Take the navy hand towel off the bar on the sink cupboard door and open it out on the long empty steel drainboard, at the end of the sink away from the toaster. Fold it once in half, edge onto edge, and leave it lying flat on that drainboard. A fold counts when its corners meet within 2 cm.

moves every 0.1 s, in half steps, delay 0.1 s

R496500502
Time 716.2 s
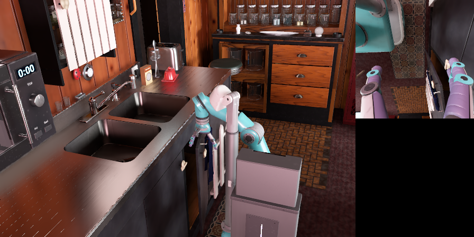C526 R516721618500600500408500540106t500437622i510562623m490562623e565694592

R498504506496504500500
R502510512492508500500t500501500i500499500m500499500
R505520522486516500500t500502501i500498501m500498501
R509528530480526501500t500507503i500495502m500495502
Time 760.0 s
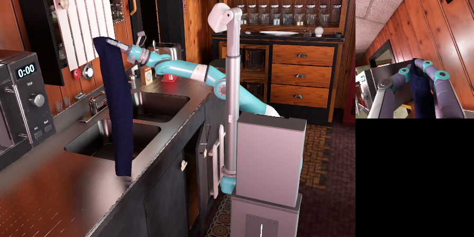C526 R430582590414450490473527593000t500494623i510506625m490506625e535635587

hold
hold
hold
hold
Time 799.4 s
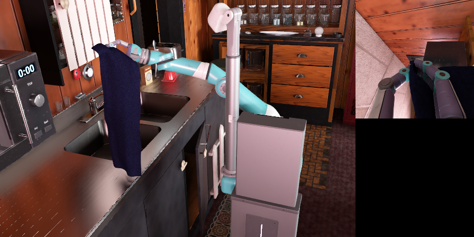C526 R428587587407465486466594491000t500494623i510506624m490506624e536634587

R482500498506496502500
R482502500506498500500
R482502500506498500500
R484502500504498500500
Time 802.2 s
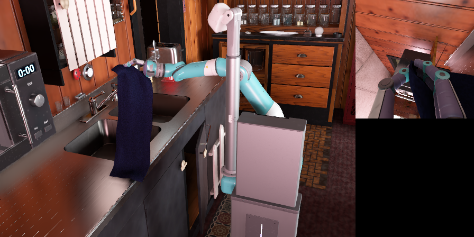C526 R439615611403480488478596518000t500494623i510506624m490506624e550624595

hold
hold
hold
hold
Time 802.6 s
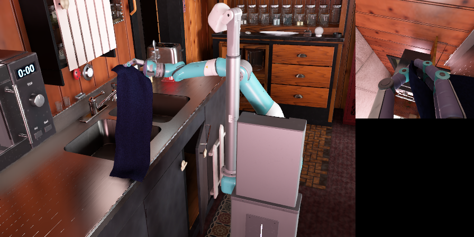C526 R439615611403480488478596518000t500494623i510506624m490506624e550624595

hold
hold
hold
hold
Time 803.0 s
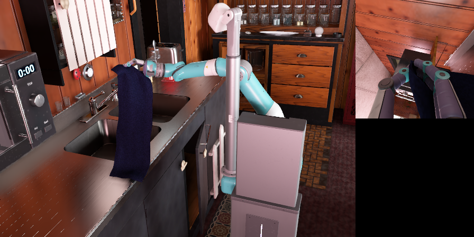C526 R439615611403480488478596518000t500494623i510506624m490506624e550624595

R498506512504502500500
R501512522508506498500
R505518534514510496500
R509524544518512494500
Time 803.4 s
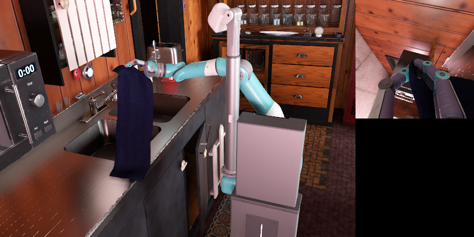C526 R440617615402481490479595524000t500494623i510506624m490506624e551623595

R513528552522514495500
R514532558524514495500
R514532558526516493500
R514534560526516493500m500484492
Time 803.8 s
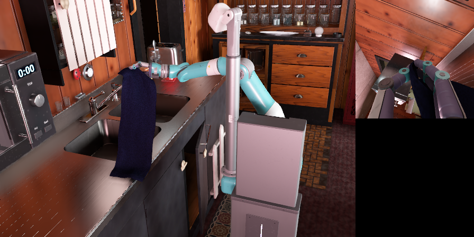C526 R444623626401486498487590542000t500494623i510506624m490506624e553623598

R514534558524516493500
R515536556524516493500
R515536554524514493500
R517540552522514491500
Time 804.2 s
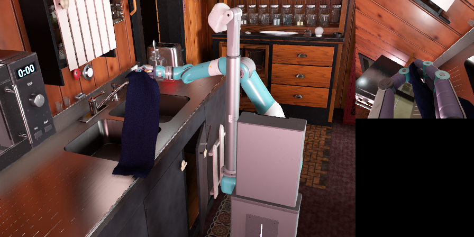C526 R448630637401491506496581559000t500494623i510506624m490506624e554623601

R519542553522514491500
R519544551522514489500
R517546550522514489500
R517544550522514489500
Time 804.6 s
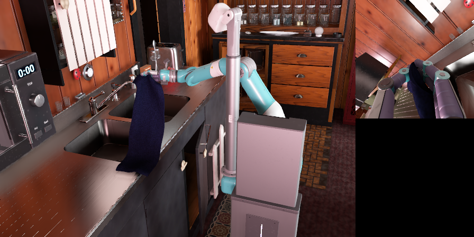C526 R453639648401496515508570571000t500494623i510506624m490506624e555624604

R517542546520512491500
R515538542518510490500
R509528532514508492500
R505520522510506494500
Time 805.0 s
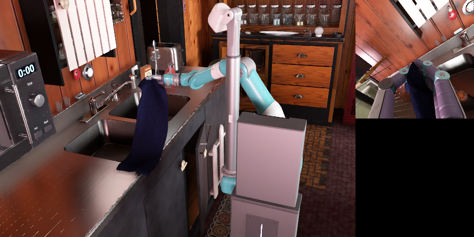C526 R457647656403500522518559579000t500494623i510506624m490506624e555625606

R502512512
hold
hold
hold
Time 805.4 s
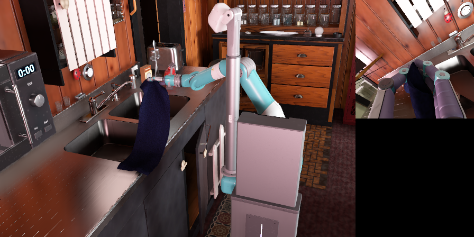C526 R457648657403500524520557580000t500494623i510506624m490506624e555625607

hold
hold
hold
hold
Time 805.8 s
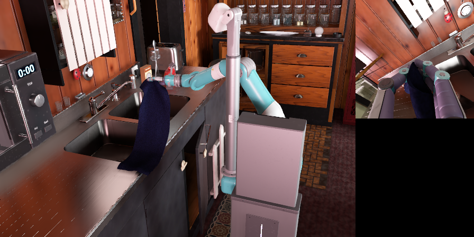C526 R457648657403500524519557580000t500494623i510506624m490506624e555625607

hold
hold
hold
hold
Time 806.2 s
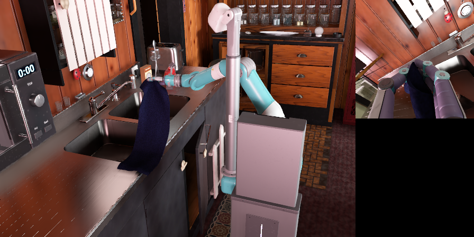C526 R457648657403500524519557580000t500494623i510506624m490506624e555625607

hold
R496504506
R500516512502500496500
R504534518506500494500
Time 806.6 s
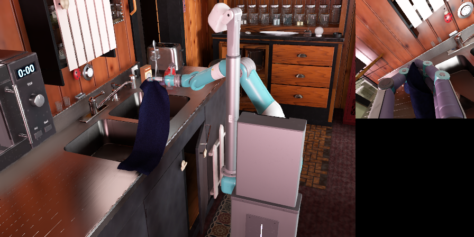C526 R458649658403501524520557580000t500494623i510506624m490506624e555625607

R509552526510500490500
R513566534512500486500
R515574538514498484500
R515576538516498484500
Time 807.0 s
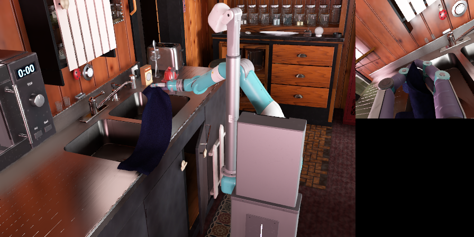C526 R461662664403507523524547585000t500494623i510506624m490506624e554629612

R517572542520496485500
R517570546522494485500
R519568549524490485500
R519568551528488483500
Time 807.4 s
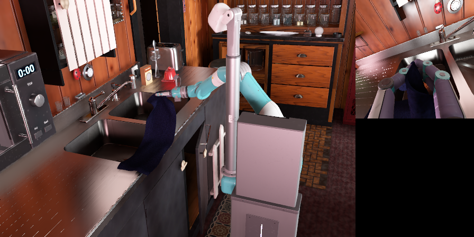C526 R465677673403514521524530592000t500494623i510506624m490506624e553635620

R517566548530488483500
R515562542528488485500
R505554522528488485500
R494544500530486487500
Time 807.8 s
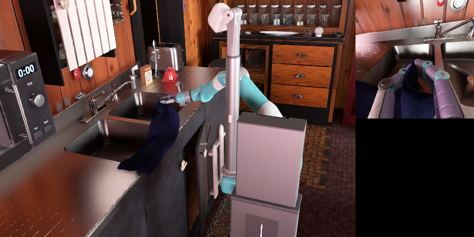C526 R469689680404521516518507598000t500494622i510506624m490506624e553643628

R486536484532482487500
R483530476532482487500
R479532469530482487500
R477534465528480489500
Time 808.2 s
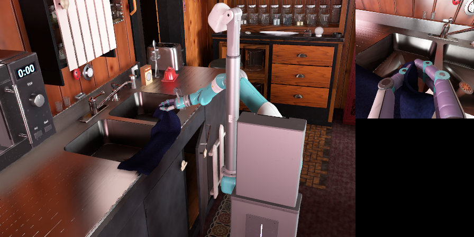C526 R466696674404527509505483598000t500494622i510506624m490506624e551645628

R477538461528480491500
R475542457526480493500
R471546453524480493500
R471548451522480495500
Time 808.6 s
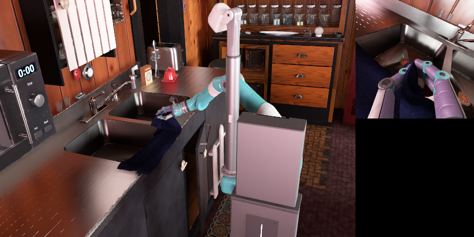C526 R462704664405531501489464593000t500494622i510506624m490505624e547648627

R473548453522480495500
R473548457520482497500
R477548463516484498500
R479546467512486498500
